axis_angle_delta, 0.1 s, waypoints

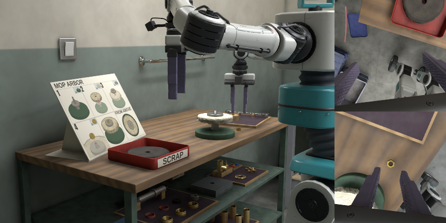R 514 -276 913, 0 1 -100, -90 -43 0, 40. L 319 371 1074, 0 0 -100, 50 -86 0, 128. Base. Camera -478 1291 1227, 66 -73 -17, -74 -67 -1

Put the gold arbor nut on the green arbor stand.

right position: 0.0 -0.1 -0.5; rotation: -0.42 -0.61 0.68 0.2
left position: 0.0 0.0 0.0
base: 0.0 0.0 0.0
